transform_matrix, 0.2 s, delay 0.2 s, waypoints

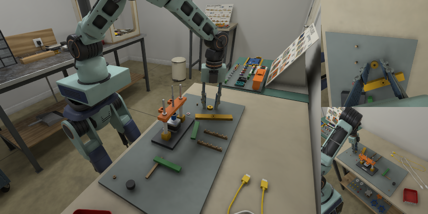R 514 211 35, 0 0 -100, 94 34 0, 39. Base. Camera 714 -480 475, -48 70 -53, 85 53 -7
matrix: -0.335 0.942 0.000 0.514 0.942 0.335 0.004 0.211 0.004 0.001 -1.000 0.035; gripper: 0.039
base: 0.000 0.000 0.000

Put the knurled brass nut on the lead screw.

matrix: -0.335 0.942 0.000 0.514 0.942 0.335 0.004 0.211 0.004 0.002 -1.000 0.035; gripper: 0.000
